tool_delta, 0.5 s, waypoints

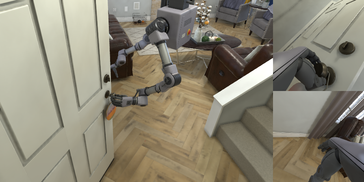R -194 1094 1750, 0 100 0, -81 0 58, 96, tips 15 -12 123, 26 105 124, 5 106 125, -16 106 122, -40 102 103. L -127 930 1186, -92 0 39, 37 33 87, 43, tips 15 -18 124, 23 -76 125, 5 -75 126, -13 -68 122, -33 -69 109. Base. Camera 1820, 2 59 80, 100 -4 0

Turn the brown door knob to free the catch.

R500501500500500500500 L500500500500500499485t507457483i498526493m500517495r500499500l500500500 B347515434
